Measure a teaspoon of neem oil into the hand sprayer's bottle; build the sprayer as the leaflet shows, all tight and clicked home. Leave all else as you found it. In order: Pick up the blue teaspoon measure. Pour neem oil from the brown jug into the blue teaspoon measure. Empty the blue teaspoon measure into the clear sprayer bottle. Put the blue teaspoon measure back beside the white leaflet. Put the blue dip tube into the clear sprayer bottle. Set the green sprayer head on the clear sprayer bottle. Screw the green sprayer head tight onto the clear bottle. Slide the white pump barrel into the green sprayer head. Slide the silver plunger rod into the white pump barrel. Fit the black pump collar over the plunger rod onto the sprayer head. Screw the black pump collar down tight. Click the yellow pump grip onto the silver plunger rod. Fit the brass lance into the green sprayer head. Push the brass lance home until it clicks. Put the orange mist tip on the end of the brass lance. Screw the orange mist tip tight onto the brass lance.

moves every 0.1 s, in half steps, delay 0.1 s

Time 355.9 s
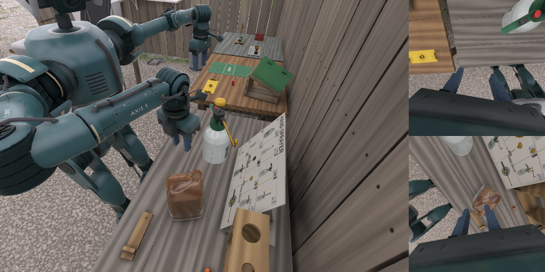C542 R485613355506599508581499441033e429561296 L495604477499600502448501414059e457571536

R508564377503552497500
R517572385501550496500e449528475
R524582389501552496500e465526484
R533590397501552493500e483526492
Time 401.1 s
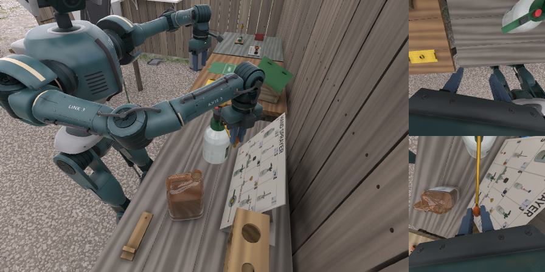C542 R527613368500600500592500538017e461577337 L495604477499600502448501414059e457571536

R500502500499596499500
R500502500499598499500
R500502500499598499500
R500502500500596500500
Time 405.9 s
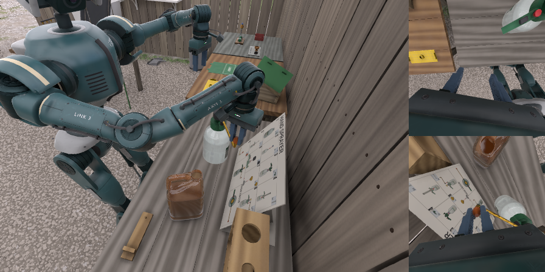C542 R527613368500600500418500557017e461584341 L495604477499600502448501414059e457571536

hold
hold
hold
hold
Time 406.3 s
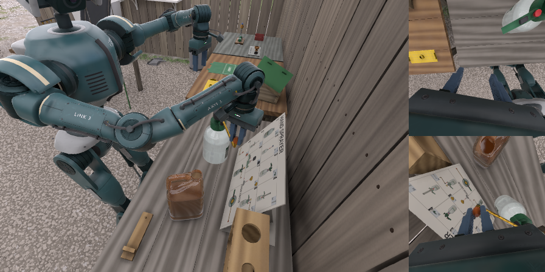C542 R527613368500600500418500557017e461584341 L495604477499600502448501414059e457571536

hold
hold
hold
hold
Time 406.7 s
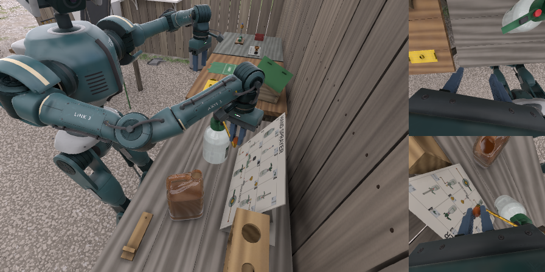C542 R527613368500600500418500557017e461584341 L495604477499600502448501414059e457571536

hold
hold
hold
hold
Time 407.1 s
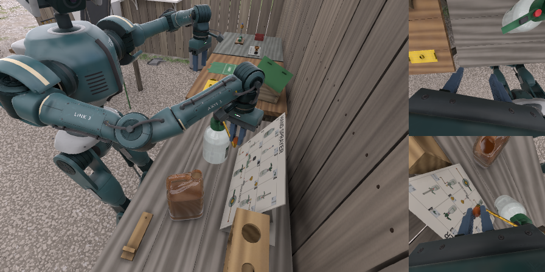C542 R527613368500600500418500557017e461584341 L495604477499600502448501414059e457571536

hold
hold
hold
hold
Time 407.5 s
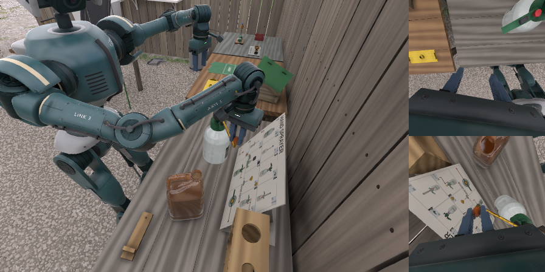C542 R527613368500600500418500557017e461584341 L495604477499600502448501414059e457571536

hold
hold
hold
hold
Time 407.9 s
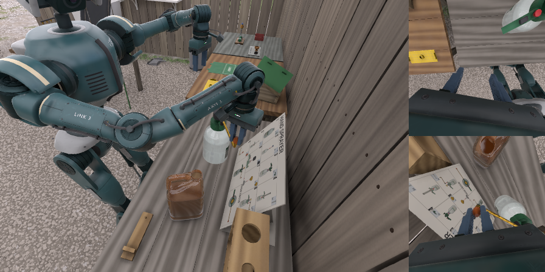C542 R527613368500600500418500557017e461584341 L495604477499600502448501414059e457571536

hold
hold
hold
hold
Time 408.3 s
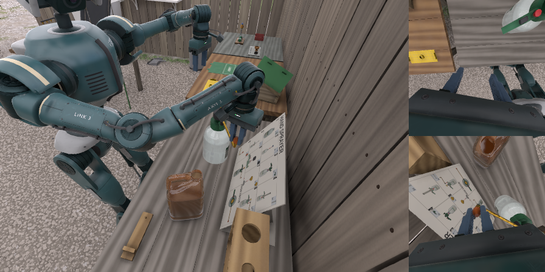C542 R527613368500600500418500557017e461584341 L495604477499600502448501414059e457571536

hold
hold
hold
hold
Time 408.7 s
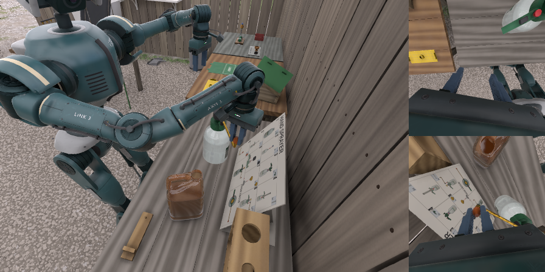C542 R527613368500600500418500557017e461584341 L495604477499600502448501414059e457571536

hold
hold
hold
hold
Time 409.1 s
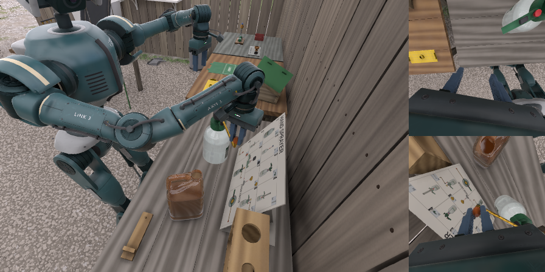C542 R527613368500600500418500557017e461584341 L495604477499600502448501414059e457571536

hold
hold
hold
hold
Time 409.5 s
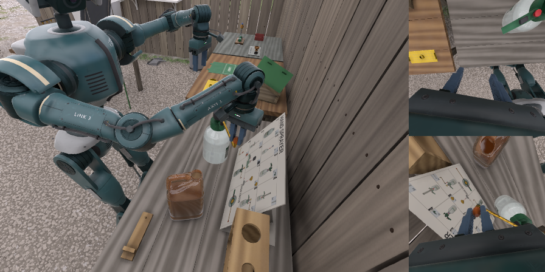C542 R527613368500600500418500557017e461584341 L495604477499600502448501414059e457571536

hold
hold
hold
hold
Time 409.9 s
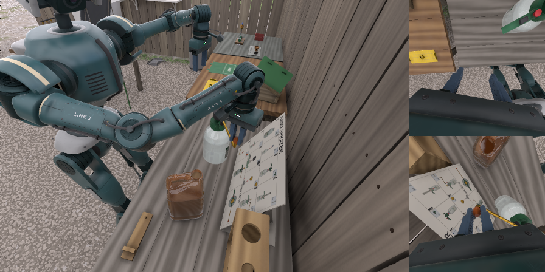C542 R527613368500600500418500557017e461584341 L495604477499600502448501414059e457571536

hold
hold
hold
hold
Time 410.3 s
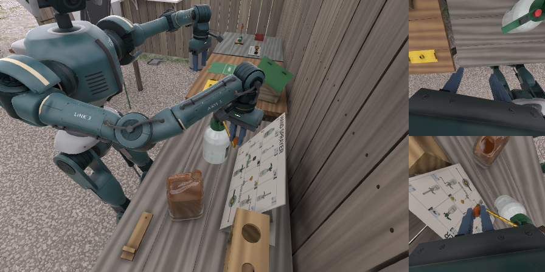C542 R527613368500600500418500557017e461584341 L495604477499600502448501414059e457571536

hold
hold
hold
hold
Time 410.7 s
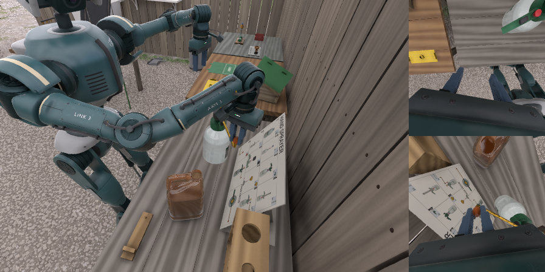C542 R527613368500600500418500557017e461584341 L495604477499600502448501414059e457571536

hold
hold
hold
hold
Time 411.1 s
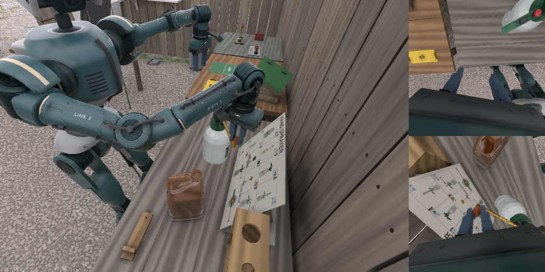C542 R527613368500600500418500557017e461584341 L495604477499600502448501414059e457571536

hold
hold
hold
hold
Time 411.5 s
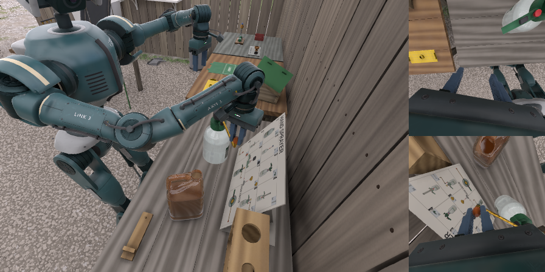C542 R527613368500600500418500557017e461584341 L495604477499600502448501414059e457571536

hold
hold
hold
hold
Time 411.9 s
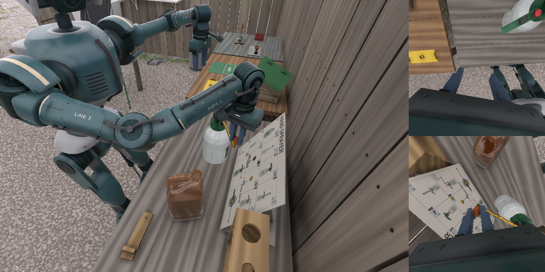C542 R527613368500600500418500557017e461584341 L495604477499600502448501414059e457571536

hold
hold
hold
hold
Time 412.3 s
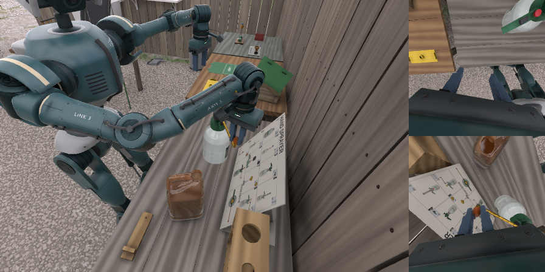C542 R527613368500600500418500557017e461584341 L495604477499600502448501414059e457571536

hold
hold
hold
hold
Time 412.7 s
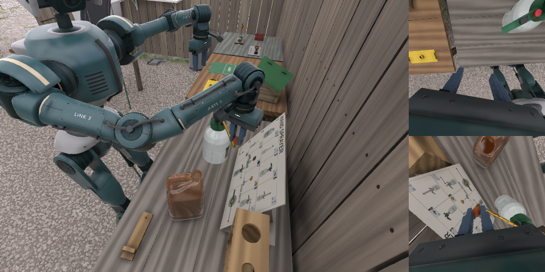C542 R527613368500600500418500557017e461584341 L495604477499600502448501414059e457571536

hold
hold
hold
hold
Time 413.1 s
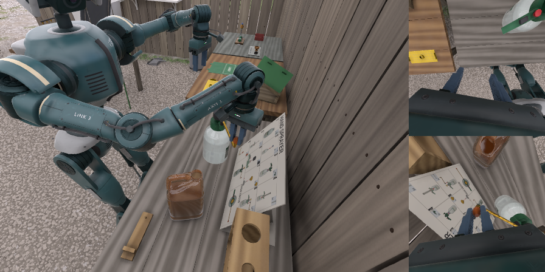C542 R527613368500600500418500557017e461584341 L495604477499600502448501414059e457571536

hold
hold
hold
hold
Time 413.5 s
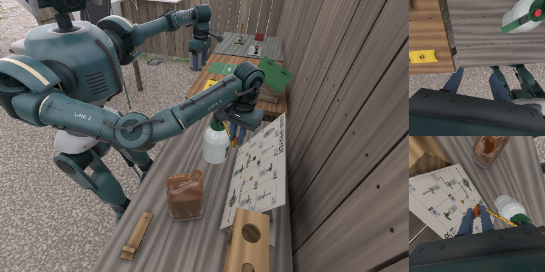C542 R527613368500600500418500557017e461584341 L495604477499600502448501414059e457571536

hold
hold
hold
hold
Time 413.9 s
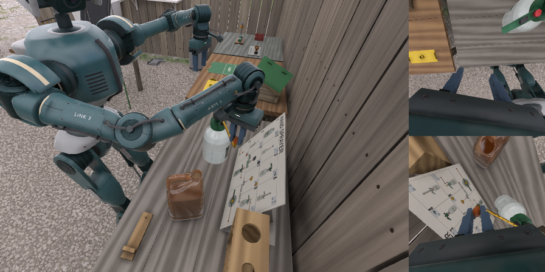C542 R527613368500600500418500557017e461584341 L495604477499600502448501414059e457571536

R500500500500500500512
hold
hold
hold
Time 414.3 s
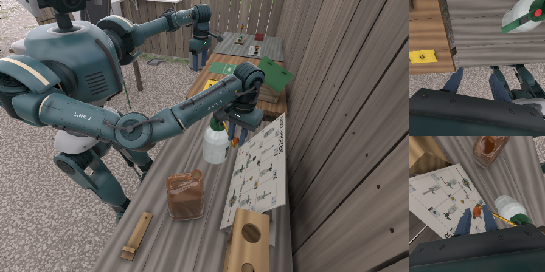C542 R527613368500600500418500557029e461584341 L495604477499600502448501414059e457571536

R501500501500500500507
hold
hold
R500498500
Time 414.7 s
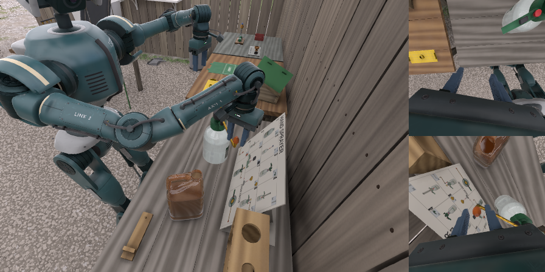C542 R527613368500600500418500557036e461584341 L495604477499600502448501414059e457571536

R499494499
R500484500
R499470499500500500505
R493454496500498497500
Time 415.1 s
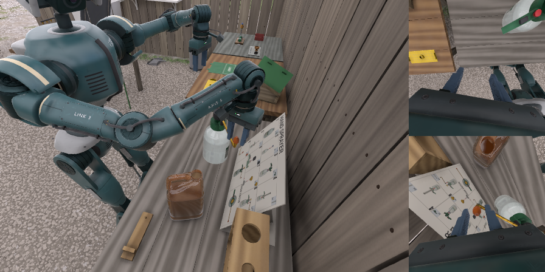C542 R527612368500600500418500557036e461583341 L495604477499600502448501414059e457571536

R484444491500494494508e495476473
R470444483500490489500e483476441
R452450472498486485504e471488419
R435460462498480482500e456502403
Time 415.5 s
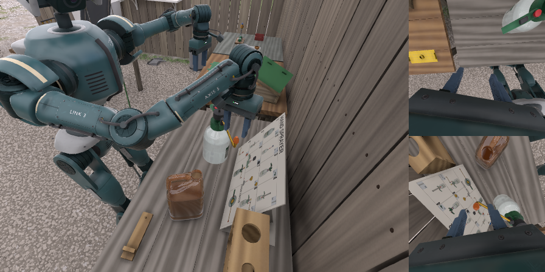C542 R524601366505600500415504553048e460579335 L495604477499600502448501414059e457571536

R422470455498476482504e440498391
R416482447496474483500e426484385
R416490444497476486503e413468387
R413502438495476490500e404466398
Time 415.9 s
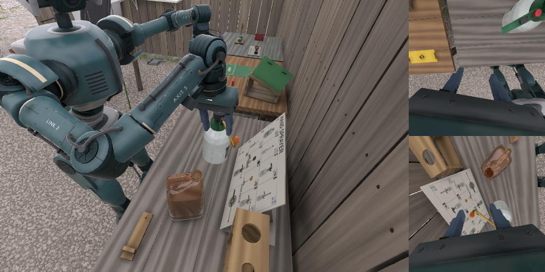C542 R509594357519598499410518539056e449577314 L495604477499600502448501414059e457571536

R414508437497476494504e397470411 Le500500500
R414510434496476496500e395482425
R414514431494476497503e396506436
R414512431494476497500e392512446
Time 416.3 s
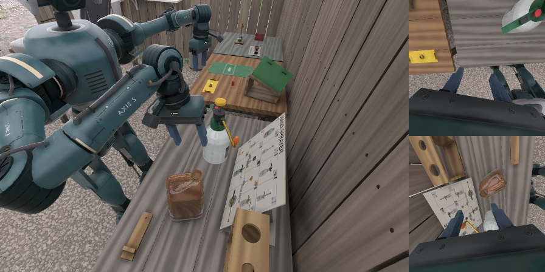C542 R491595343525597499406525522063e428572294 L495604477499600502448501414059e457571536

R414510431496476496504
R415512433496478496500
R417510434493478496500
R426510442494480497500
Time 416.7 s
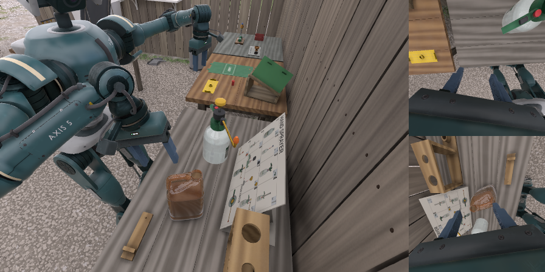C542 R473598329529596500404529505070e403574284 L495604477499600502448501414059e457571536

R436508452496484499500
R456506465497488497500
R472504477499492499500
R488502489
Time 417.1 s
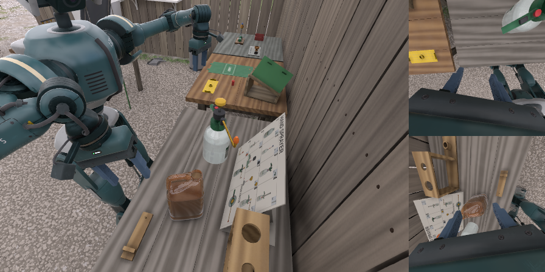C542 R460600319531595501405531492070e381573283 L495604477499600502448501414059e457571536

hold
hold
R500500500
hold
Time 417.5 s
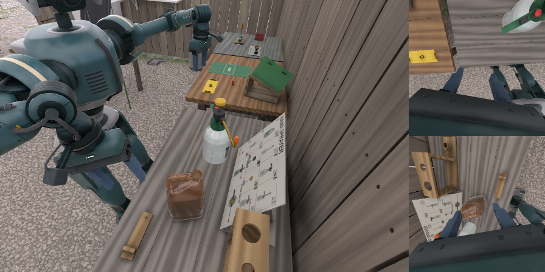C542 R458600317531595501406531491070e378572283 L495604477499600502448501414059e457571536

hold
hold
hold
hold
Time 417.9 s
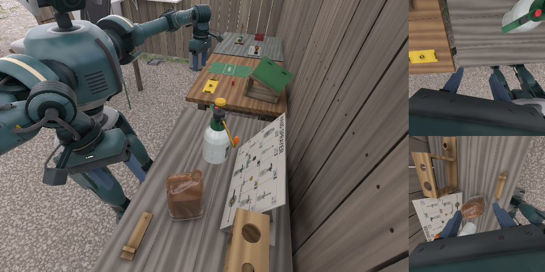C542 R458600317531595501405531491070e378572283 L495604477499600502448501414059e457571536

hold
hold
hold
hold
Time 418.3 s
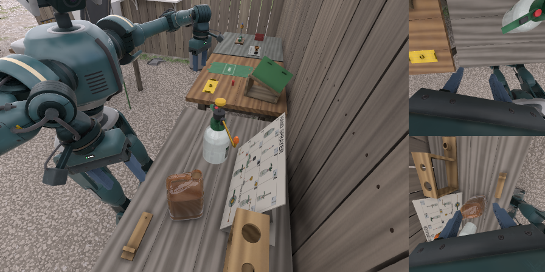C542 R458600317531595501405531491070e378572283 L495604477499600502448501414059e457571536

hold
hold
hold
hold
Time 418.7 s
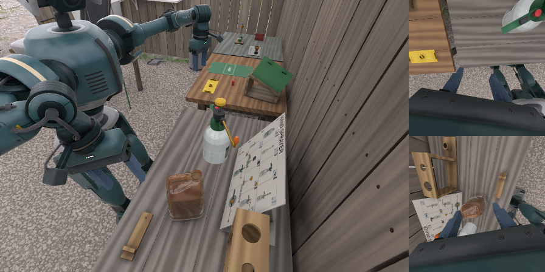C542 R458600317531595501405531491070e378572283 L495604477499600502448501414059e457571536

hold
hold
hold
hold
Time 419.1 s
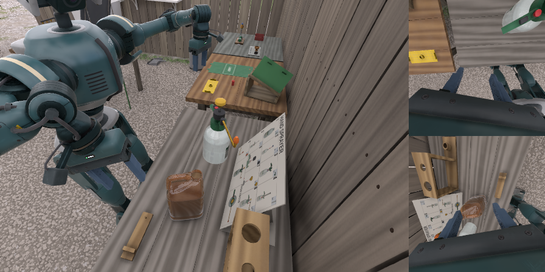C542 R458600317531595501405531491070e378572283 L495604477499600502448501414059e457571536

hold
hold
hold
hold
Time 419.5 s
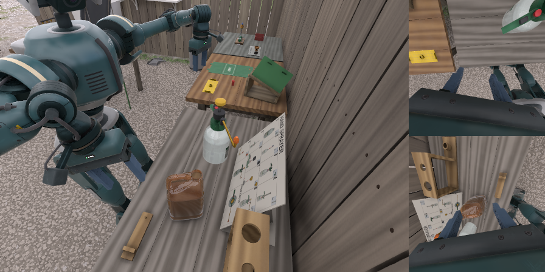C542 R458600317531595501405531491070e378572283 L495604477499600502448501414059e457571536

hold
hold
hold
hold
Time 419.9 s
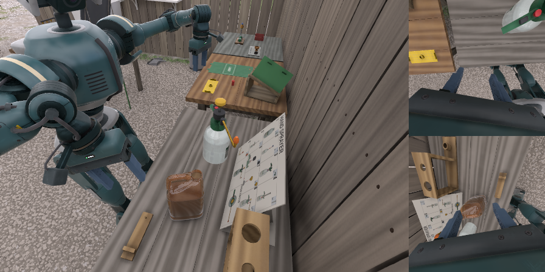C542 R458600317531595501405531491070e378572283 L495604477499600502448501414059e457571536

hold
hold
hold
hold
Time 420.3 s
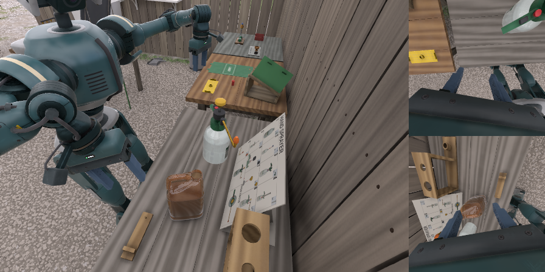C542 R458600317531595501405531491070e378572283 L495604477499600502448501414059e457571536

hold
hold
hold
hold
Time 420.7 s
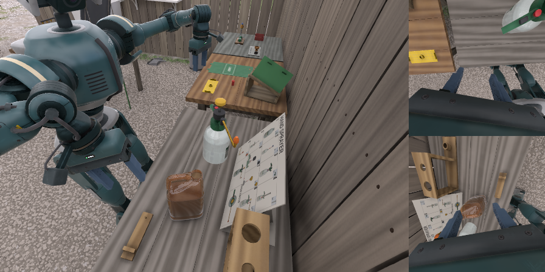C542 R458600317531595501405531491070e378572283 L495604477499600502448501414059e457571536

hold
hold
hold
hold
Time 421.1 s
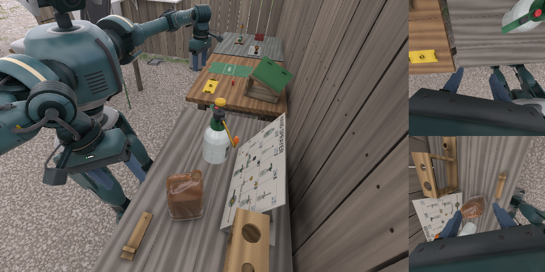C542 R458600317531595501405531491070e378572283 L495604477499600502448501414059e457571536

hold
hold
hold
hold
